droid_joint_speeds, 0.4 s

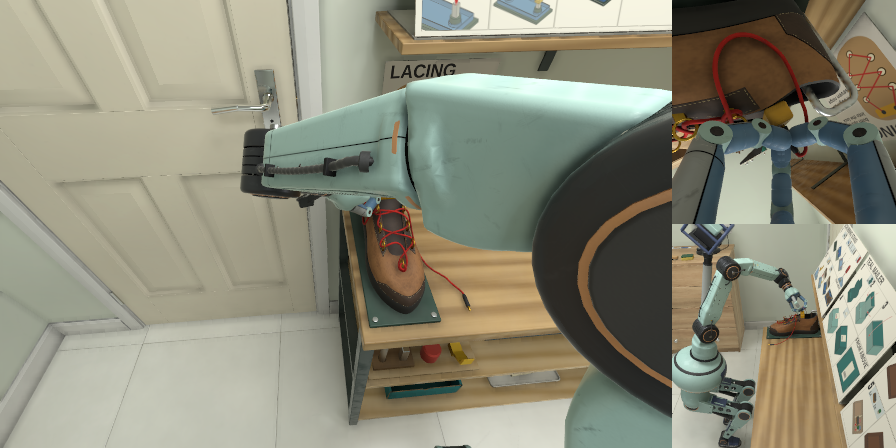R joints -35 10 98 -67 77 93, 518 83 956, 47 -68 -56, 62 -19 76, 0, tips 0 -2 129, 6 9 134, -10 3 135. Torso joints 60. Base. Head -5 46. Camera 90 203 1305, 70 -6 -72, -8 -100 0

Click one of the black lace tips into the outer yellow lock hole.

[-0.01, -0.03, -0.03, 0.01, 0.03, -0.05, 0.97, 0.000, -0.006, 0.006, 0.010, 0.005, 0.013, -0.010, 0.005, 0.013, 0.000, 0.000, 0.000, 0.000, 0.00, 0.00]
